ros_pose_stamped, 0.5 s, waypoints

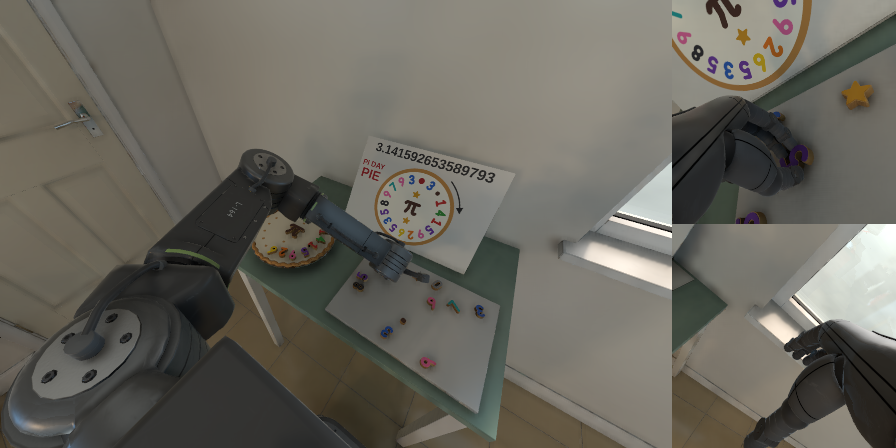R 522 -319 328, 0 0 -100, 100 0 0, 81, tips 13 -10 103, 18 89 104, 3 90 105, -11 90 102, -24 88 86. L 522 144 24, 0 0 -100, -93 -35 0, 15, tips 13 -27 104, 20 -54 105, 5 -54 105, -8 -34 54, -18 -33 49. Base. Camera 122 46 585, 59 41 -69, 57 -82 0
right_pose: {position: {x: 0.5216, y: -0.3188, z: 0.3277}, orientation: {x: -0.707, y: -0.707, z: 0.001, w: 0.001}}
right_gripper: {position: 0.0806}
right_thumb: {thumb_x: 0.0125, thumb_y: -0.0104, thumb_z: 0.1033}
right_index: {index_x: 0.0177, index_y: 0.0890, index_z: 0.1043}
right_middle: {middle_x: 0.0033, middle_y: 0.0896, middle_z: 0.1053}
right_ring: {ring_x: -0.0105, ring_y: 0.0899, ring_z: 0.1022}
right_little: {little_x: -0.0237, little_y: 0.0878, little_z: 0.0858}
left_pose: {position: {x: 0.5217, y: 0.1442, z: 0.0236}, orientation: {x: -0.823, y: 0.568, z: 0.002, w: 0.001}}
left_gripper: {position: 0.0147}
left_thumb: {thumb_x: 0.0126, thumb_y: -0.0267, thumb_z: 0.1043}
left_index: {index_x: 0.0201, index_y: -0.0543, index_z: 0.1054}
left_middle: {middle_x: 0.0054, middle_y: -0.0539, middle_z: 0.1051}
left_ring: {ring_x: -0.0084, ring_y: -0.0337, ring_z: 0.0541}
left_little: {little_x: -0.0179, little_y: -0.0329, little_z: 0.0490}
base: {forward: 0.0000, left: 0.0000, turn_left: 0.000}

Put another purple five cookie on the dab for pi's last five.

right_pose: {position: {x: 0.5214, y: -0.3181, z: 0.3280}, orientation: {x: -0.707, y: -0.707, z: 0.001, w: 0.000}}
left_pose: {position: {x: 0.5082, y: 0.2033, z: 0.0741}, orientation: {x: -0.823, y: 0.568, z: 0.001, w: 0.000}}
left_gripper: {position: 0.0001}
left_thumb: {thumb_x: 0.0128, thumb_y: -0.0328, thumb_z: 0.1030}
left_index: {index_x: 0.0191, index_y: -0.0511, index_z: 0.1044}
left_middle: {middle_x: 0.0054, middle_y: -0.0500, middle_z: 0.1042}
left_ring: {ring_x: -0.0084, ring_y: -0.0336, ring_z: 0.0514}
left_little: {little_x: -0.0176, little_y: -0.0329, little_z: 0.0465}
base: {forward: 0.0000, left: -0.0001, turn_left: 0.000}
